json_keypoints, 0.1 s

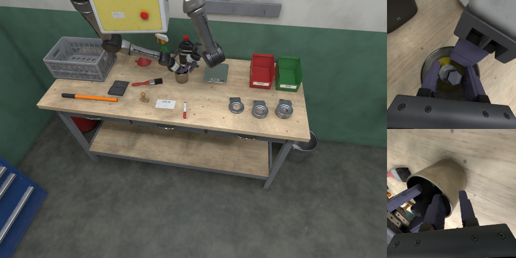R 280 -215 986, -8 46 -89, 15 -87 -47, 27. L 272 -164 994, 32 -56 -76, -86 -50 0, 40. Base. Camera -1059 -289 2053, 60 2 -80, 1 -100 -2
{"right": {"points": [289.7, -270.5, 1092.1, 276.3, -195.0, 996.9, 283.5, -236.0, 975.0]}, "left": {"points": [232.9, -96.6, 1085.6, 246.0, -179.0, 994.3, 297.6, -148.9, 994.1]}, "base": [0.0, 0.0, 0.000]}

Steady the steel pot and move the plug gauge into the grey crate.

{"right": {"points": [289.9, -270.5, 1092.3, 276.6, -195.7, 996.7, 283.5, -235.2, 975.6]}, "left": {"points": [232.9, -96.7, 1085.7, 246.0, -179.1, 994.4, 297.7, -148.9, 994.2]}, "base": [-0.1, -0.2, 0.000]}
